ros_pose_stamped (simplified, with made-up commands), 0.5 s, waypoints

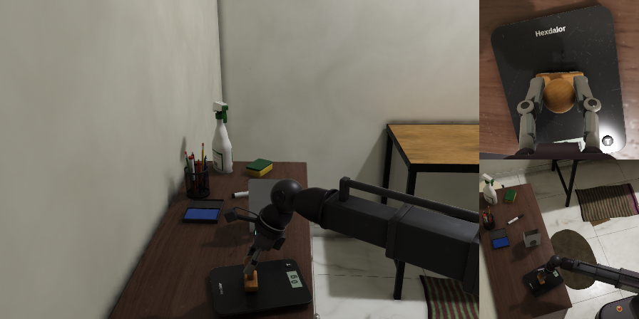R 413 687 77, -5 45 -89, 99 13 0, 29. Camera -427 582 691, 91 13 -38, 12 -99 -4
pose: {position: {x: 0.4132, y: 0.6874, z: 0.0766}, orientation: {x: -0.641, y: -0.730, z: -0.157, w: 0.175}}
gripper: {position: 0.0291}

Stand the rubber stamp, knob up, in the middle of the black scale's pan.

pose: {position: {x: 0.4130, y: 0.6875, z: 0.0746}, orientation: {x: -0.641, y: -0.730, z: -0.157, w: 0.176}}
gripper: {position: 0.0000}
